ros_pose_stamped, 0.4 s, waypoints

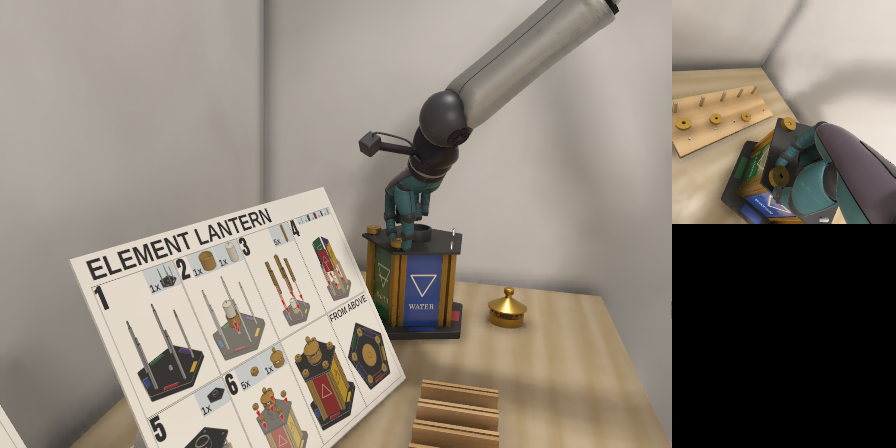R 533 -164 964, 0 0 -100, 45 -89 0, 8, tips 9 31 125, 20 64 126, 6 45 70, -10 42 61, -22 40 55. Base. Camera 432 821 1255, 20 -94 -26, -98 -21 3
pose: {position: {x: 0.5330, y: -0.1645, z: 0.9641}, orientation: {x: 0.973, y: 0.232, z: 0.001, w: 0.001}}
gripper: {position: 0.0078}
thumb: {thumb_x: 0.0090, thumb_y: 0.0315, thumb_z: 0.1247}
index: {index_x: 0.0197, index_y: 0.0640, index_z: 0.1257}
middle: {middle_x: 0.0064, middle_y: 0.0446, middle_z: 0.0699}
ring: {ring_x: -0.0096, ring_y: 0.0420, ring_z: 0.0614}
little: {little_x: -0.0219, little_y: 0.0403, little_z: 0.0554}
base: {forward: 0.0000, left: 0.0000, turn_left: 0.000}

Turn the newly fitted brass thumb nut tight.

pose: {position: {x: 0.5328, y: -0.1641, z: 0.9642}, orientation: {x: 0.973, y: 0.232, z: 0.001, w: 0.000}}
gripper: {position: 0.0102}
thumb: {thumb_x: 0.0139, thumb_y: 0.0281, thumb_z: 0.1238}
index: {index_x: 0.0148, index_y: 0.0670, index_z: 0.1246}
middle: {middle_x: 0.0064, middle_y: 0.0445, middle_z: 0.0700}
ring: {ring_x: -0.0096, ring_y: 0.0419, ring_z: 0.0609}
little: {little_x: -0.0217, little_y: 0.0403, little_z: 0.0554}
base: {forward: -0.0001, left: 0.0000, turn_left: 0.000}
